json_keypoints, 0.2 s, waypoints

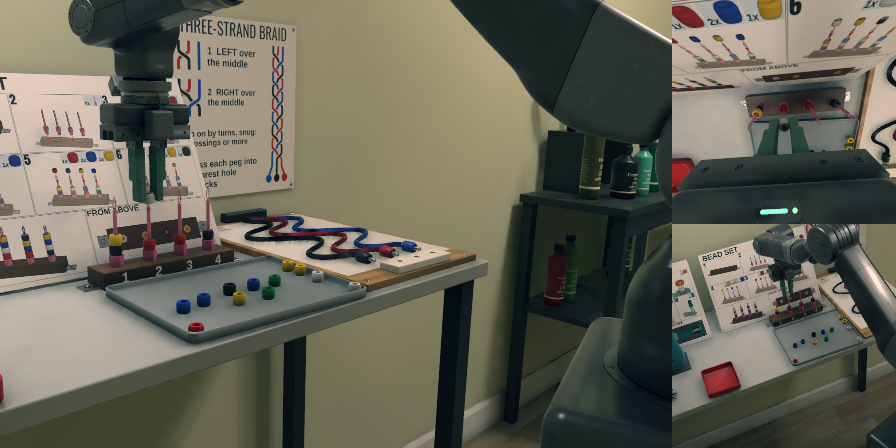R 755 -88 121, 0 0 -100, -27 -96 0, 16. Camera 96 579 272, 47 -86 -20, -88 -48 3
{"arm": {"points": [755.4, -88.0, 241.2, 760.0, -70.8, 121.2, 750.3, -105.1, 121.2]}}

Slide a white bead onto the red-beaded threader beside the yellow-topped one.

{"arm": {"points": [755.2, -87.6, 216.2, 759.7, -71.7, 96.2, 750.8, -103.3, 96.2]}}
